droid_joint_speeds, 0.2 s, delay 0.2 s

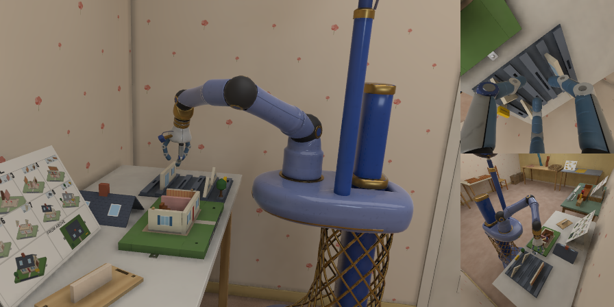R joints 126 -66 95 109 69 60 10, 540 -63 144, 19 -25 -95, 44 -84 31, 42, tips 0 -29 147, 25 15 147, -25 14 147. Torso joints 561. Base. Camera 157 1310 522, 12 -96 -24, -99 -14 5

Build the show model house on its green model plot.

[0.22, -0.05, 0.03, -0.14, 0.07, 0.13, 0.59, 0.70, 0.000, 0.000, 0.000, 0.000, 0.000, 0.000, 0.000, 0.000, 0.000, 0.000, 0.000, 0.000, 0.00]
